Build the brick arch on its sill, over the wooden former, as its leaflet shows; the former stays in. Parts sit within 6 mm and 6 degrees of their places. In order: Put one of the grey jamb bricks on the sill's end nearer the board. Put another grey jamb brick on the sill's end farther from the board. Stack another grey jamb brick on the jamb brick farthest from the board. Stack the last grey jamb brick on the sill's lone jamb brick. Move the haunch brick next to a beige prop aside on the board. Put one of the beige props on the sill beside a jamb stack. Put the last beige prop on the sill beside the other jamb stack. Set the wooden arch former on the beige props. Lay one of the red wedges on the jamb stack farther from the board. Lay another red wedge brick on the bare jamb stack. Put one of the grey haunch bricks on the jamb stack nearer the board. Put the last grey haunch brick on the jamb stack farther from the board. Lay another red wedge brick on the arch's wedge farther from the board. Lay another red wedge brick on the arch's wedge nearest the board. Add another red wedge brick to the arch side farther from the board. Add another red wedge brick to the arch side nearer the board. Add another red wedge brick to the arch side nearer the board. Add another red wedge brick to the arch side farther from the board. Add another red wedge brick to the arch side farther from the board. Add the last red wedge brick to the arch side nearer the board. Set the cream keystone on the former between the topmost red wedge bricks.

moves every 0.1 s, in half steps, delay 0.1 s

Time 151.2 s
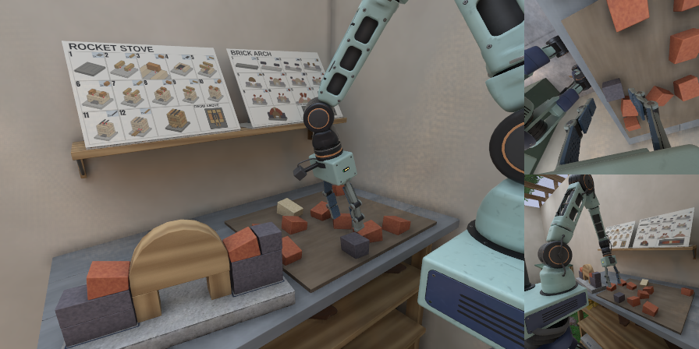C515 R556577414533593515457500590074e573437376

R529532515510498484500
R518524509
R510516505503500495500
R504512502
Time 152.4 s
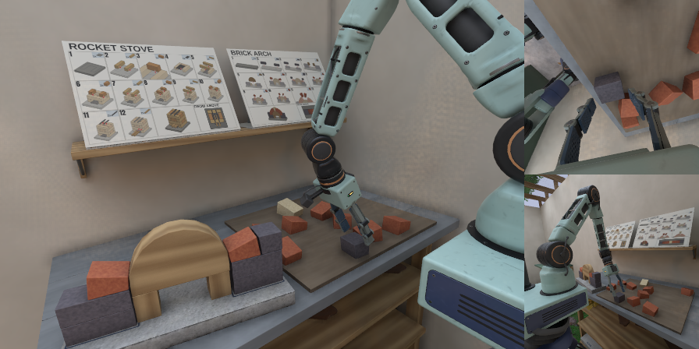C515 R561588416541589520455500590074e563444382

R500532500
R499520498
hold
R500502500
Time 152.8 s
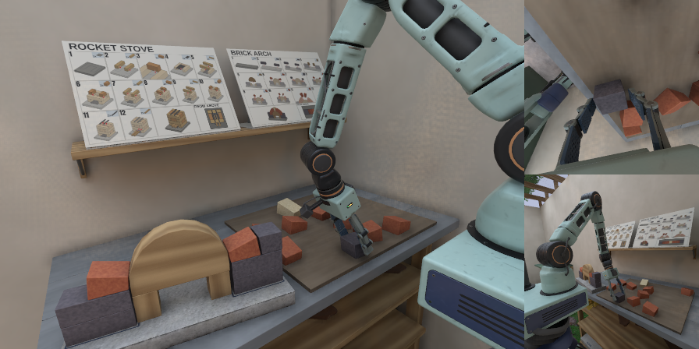C515 R561595416541589520455500590074e559449386

hold
R500500500500500500472
hold
hold
hold
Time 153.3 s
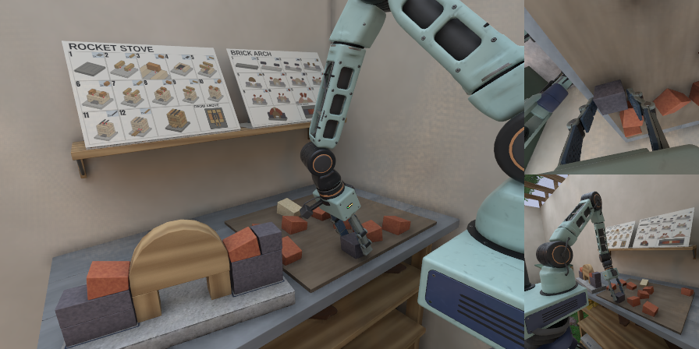C515 R561595416541589520455500590062e559449386

hold
hold
hold
hold
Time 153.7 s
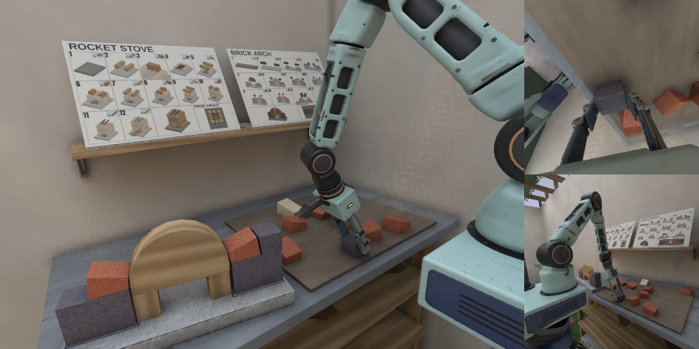C515 R561595416541589520455500589055e559449386

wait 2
R502480499
R500458497
R494442492500504500500
R480432483499508498500
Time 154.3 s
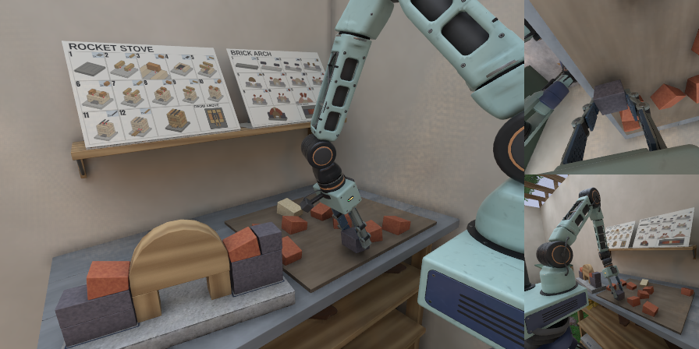C515 R561587415541589520456500590055e563444382

R461424463496520498500
R444422446496534498500
R432428435495544497500
R424432428493550495500
